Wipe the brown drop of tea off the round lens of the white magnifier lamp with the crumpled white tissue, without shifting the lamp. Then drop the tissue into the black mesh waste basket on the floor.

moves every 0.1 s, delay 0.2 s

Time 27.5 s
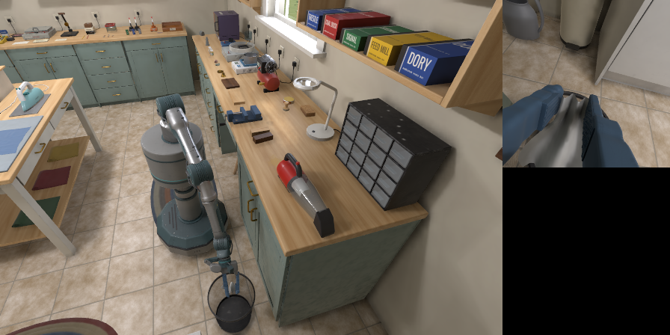C541 R471822379513567427402497480031e438696472

hold
hold
R497495502
R497490502
R497481502501500501500
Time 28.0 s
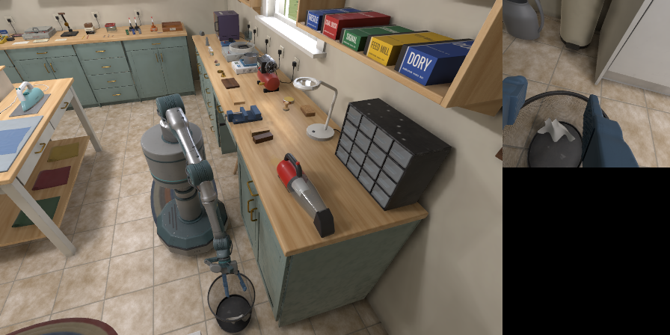C541 R471822379513567427402497480072e438696472

R498472502502500501500
R498464501503500501500
R498461501503500502500
R497460501503500502500
R498461502503500502500
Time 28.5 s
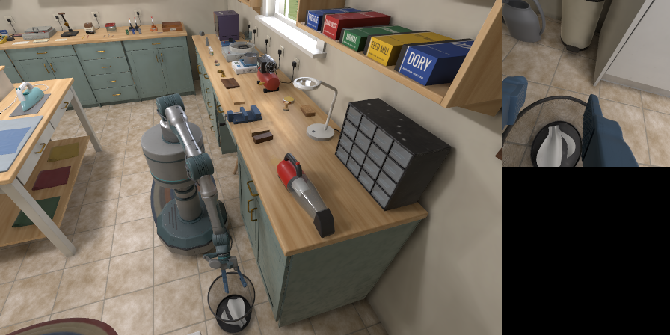C541 R471809379513569429402497479072e440682468

R497468501503501501500
R498477501502501501500
R497487502
R497493502
hold
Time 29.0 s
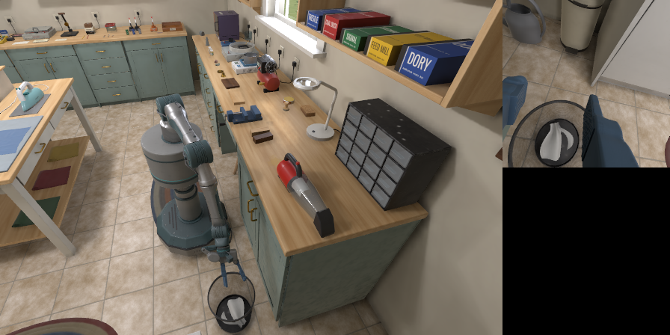C541 R471793379511572432402495479072e442662465

R498500501
hold
hold
hold
hold
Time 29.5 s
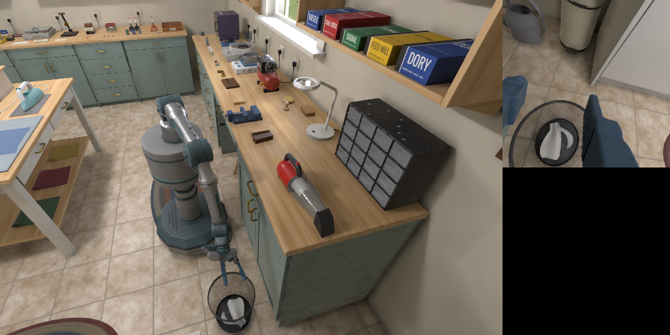C541 R471792379511572432402495479072e442660465

hold
hold
hold
hold
hold
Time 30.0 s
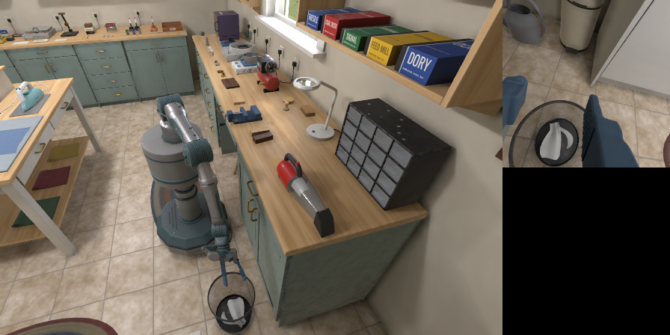C541 R471792379511572432402495479072e442660465

hold
hold
hold
hold
hold
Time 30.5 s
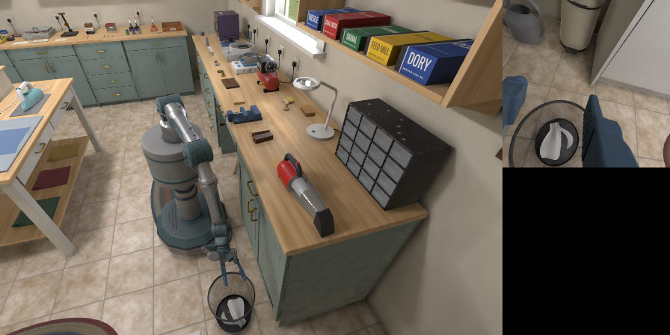C541 R471792379511572432402495479072e442660465

done
